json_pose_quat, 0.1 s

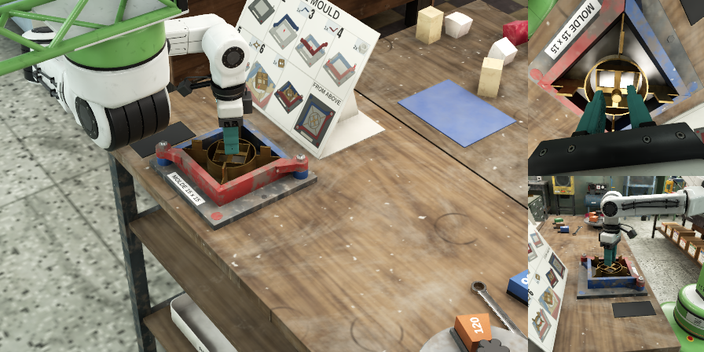R 675 260 86, 0 0 -100, 49 87 0, 34. Base. Camera -93 -952 1164, 45 63 -63, 81 -58 -1
{"arm": {"position": [0.675, 0.260, 0.086], "rotation": [0.002, 0.255, 0.967, 0.000], "gripper": 0.034}, "base": [0.000, 0.000, 0.000]}

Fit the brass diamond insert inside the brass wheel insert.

{"arm": {"position": [0.666, 0.261, 0.123], "gripper": 0.070}}
